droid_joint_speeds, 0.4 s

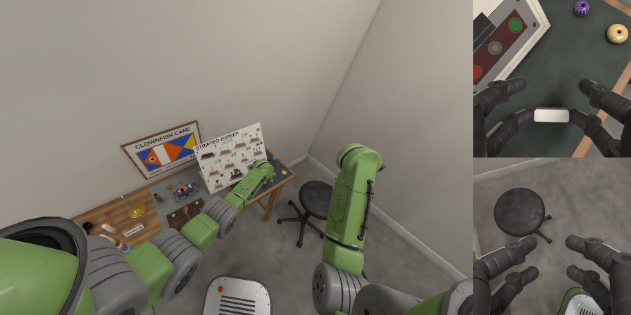R joints 12 -37 96 63 108 129 -92, 465 -385 301, 20 -46 -86, -92 -40 1, 28, tips 18 -23 147, 18 22 146, -18 23 146, -18 -23 146. L joints -28 29 24 29 8 -60 121, 675 -90 53, 49 -14 -86, -29 -96 0, 53, tips 18 34 147, 18 -34 147, -18 -26 145, -18 25 145. Torso joints 835. Base. Camera 112 8 830, 66 8 -75, 13 -99 0

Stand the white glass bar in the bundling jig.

[0.00, -0.01, 0.00, 0.01, 0.00, 0.00, 0.00, 0.77, 0.000, 0.000, 0.000, 0.000, 0.000, 0.000, 0.000, 0.000, 0.000, 0.000, 0.000, 0.000, 0.09, -0.44, 0.55, 0.33, 0.45, -0.49, -0.41, 0.58, 0.000, 0.000, 0.000, 0.000, 0.000, 0.000, 0.000, 0.000, 0.000, 0.000, 0.000, 0.000, 0.000, 0.000, 0.000, 0.000]
